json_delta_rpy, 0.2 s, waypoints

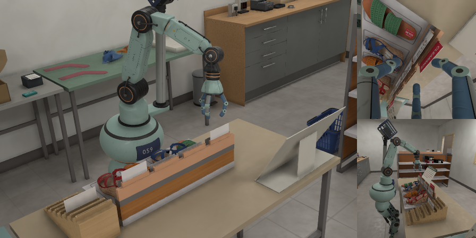R 424 108 287, 10 -19 -98, 100 0 10, 74, tips 0 -47 147, 38 22 148, -38 22 147. Base. Camera 1659 -1024 1049, -72 55 -42, 63 77 -6

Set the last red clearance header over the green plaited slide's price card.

{"arm": {"position": {"x": -52.5, "y": -13.2, "z": 8.9}, "rotation": {"roll": 8.6, "pitch": -5.1, "yaw": 0.6}, "grip": 0.99, "thumb": {"thumb_x": 0.0, "thumb_y": -33.1, "thumb_z": 0.0}, "index": {"index_x": 30.7, "index_y": 17.1, "index_z": -0.5}, "middle": {"middle_x": -31.2, "middle_y": 18.1, "middle_z": 0.0}}, "base": {"forward": -0.1, "left": -0.2, "turn_left": 0.0}}
